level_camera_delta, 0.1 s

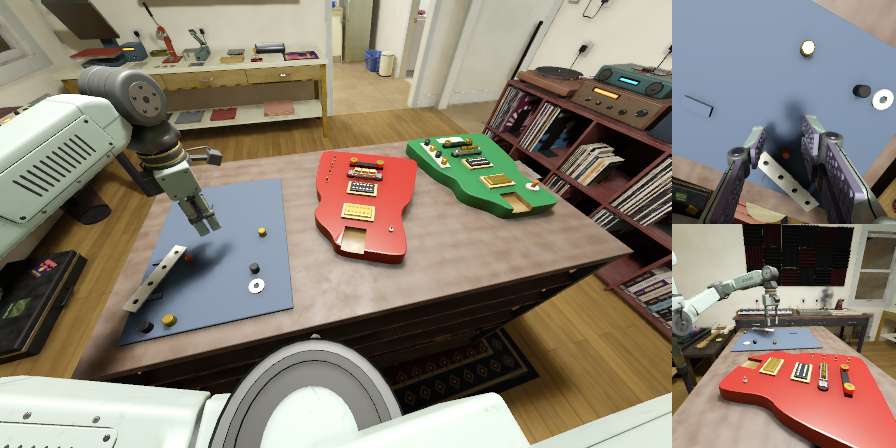R -290 358 338, 0 100 0, 61 0 -79, 40. Base. Head -14 48. Camera 465, 0 74 67, 100 0 0

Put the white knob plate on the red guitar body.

R475500479500481500500 E500500
